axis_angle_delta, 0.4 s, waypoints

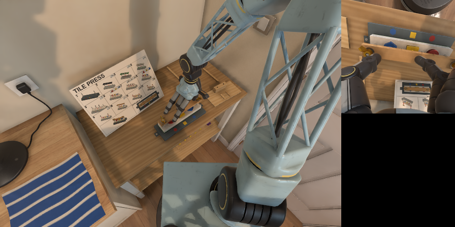R 512 128 929, 0 -1 -100, -70 71 0, 76, tips 0 -51 176, 30 124 157, 0 49 178, -30 125 157. Base. Head 1 59. Camera 8 205 1646, 52 1 -85, 2 -100 0

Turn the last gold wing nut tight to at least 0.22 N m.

position: 3.3 -2.5 -0.1; rotation: 0.72 0.66 0.19 2.2; gripper: 7.6; thumb: 0.0 0.0 0.0; middle: 0.0 0.0 0.0; ring: 0.0 0.0 0.0
base: 0.0 0.0 0.0
head: 0.0 0.2
